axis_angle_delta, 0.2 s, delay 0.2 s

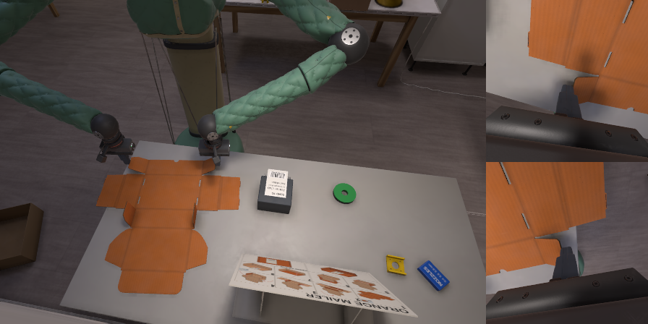R 604 -165 53, 0 -1 -100, 1 -100 1, 0. L 601 205 54, 0 1 -100, 1 -100 -1, 0. Base. Camera 1217 360 959, -57 -5 -82, -5 100 -3

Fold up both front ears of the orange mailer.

right position: -0.1 -1.7 -1.5; rotation: 0.97 0.16 0.19 0.6; gripper: 0.1
left position: 0.0 1.7 -1.5; rotation: -0.97 0.23 0.02 0.7
